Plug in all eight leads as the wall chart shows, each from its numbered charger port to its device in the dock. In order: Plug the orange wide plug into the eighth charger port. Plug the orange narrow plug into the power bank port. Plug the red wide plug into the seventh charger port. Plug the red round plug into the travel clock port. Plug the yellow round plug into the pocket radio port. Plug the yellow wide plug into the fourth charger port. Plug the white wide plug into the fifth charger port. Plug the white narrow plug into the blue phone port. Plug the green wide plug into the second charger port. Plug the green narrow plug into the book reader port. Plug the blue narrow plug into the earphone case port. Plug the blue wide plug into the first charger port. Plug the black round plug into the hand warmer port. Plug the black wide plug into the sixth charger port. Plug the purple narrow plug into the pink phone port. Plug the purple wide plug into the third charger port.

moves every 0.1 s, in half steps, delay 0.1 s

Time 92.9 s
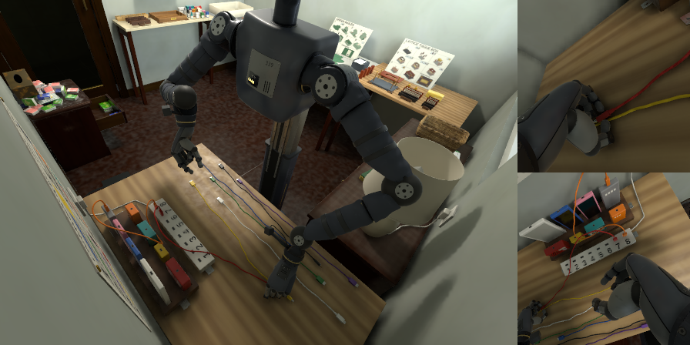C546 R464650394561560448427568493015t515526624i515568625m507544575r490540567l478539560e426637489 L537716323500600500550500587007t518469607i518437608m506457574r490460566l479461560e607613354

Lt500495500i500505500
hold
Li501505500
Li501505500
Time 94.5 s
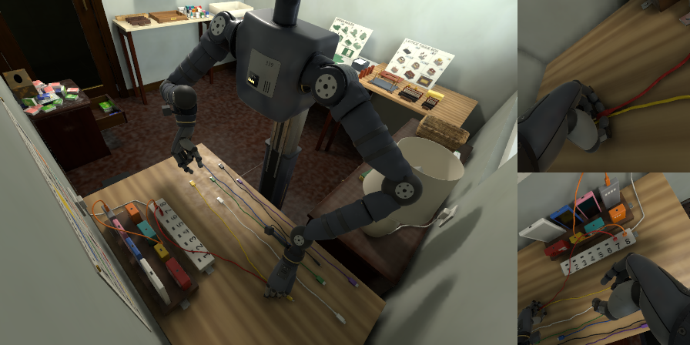C546 R464650394561560448427568493015t515526624i515568625m507544575r490540567l478539560e426637489 L537716323500600500550500587000t517462607i518439608m506457574r490460566l479461560e607613354

Lt501494496i501507497l500500497
Lm500500497r500500497
Lm500500497r500500497l501500497
Lm500500497r500500497
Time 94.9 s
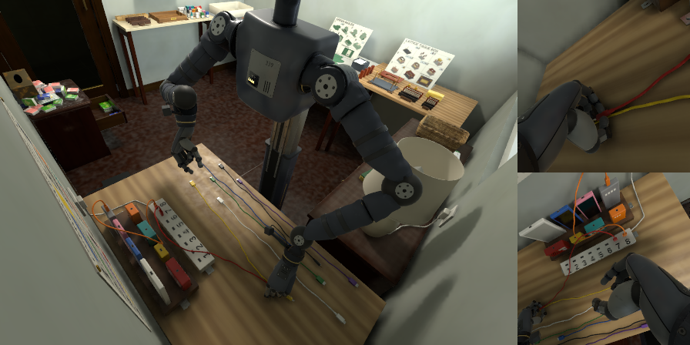C546 R464650394561560448427568493015t515526624i515568625m507544575r490540567l478539560e426637489 L537716323500600500550500587000t517462607i518441607m506457571r490460563l479461557e607613354

Lm500500497r500500497l500500498
Lt501493496m500500497r500500497l500500498
L498492502m500500497l500500498
L496474504m500500497r500499498l500499498
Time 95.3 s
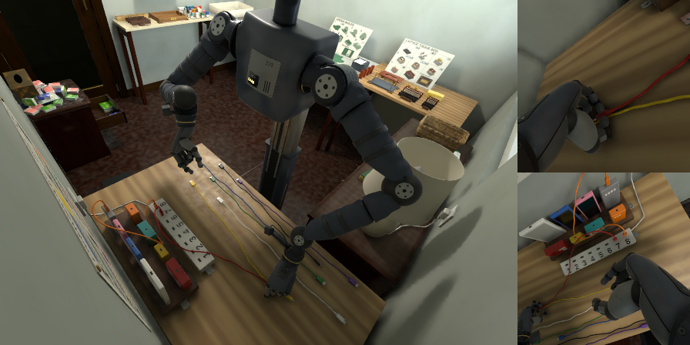C546 R464650394561560448427568493015t515526624i515568625m507544575r490540567l478539560e426637489 L536716323500600500550500587000t517462607i518441607m506457567r491460559l479461554e607613354

L491450509500498504500
L483428517501492512500m500499498r499499498l500499499
L476418526503488518500r499499499l500499499
L466416534503488522500m500499499
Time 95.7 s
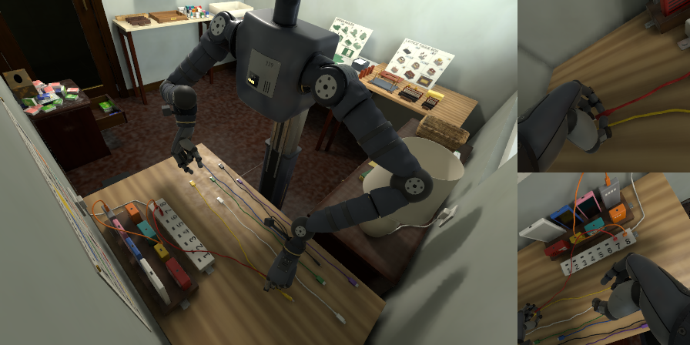C546 R464650394561560448427568493015t515526624i515568625m507544575r490540567l478539560e426637489 L534704326495600500546502589000t517461606i518441607m506456564r490459557l479459552e610607353

L457422541503486522500
L445440552504486524500r500498499l500499499
L434456562504484526500e488530505
L428468569504484528500e481550509
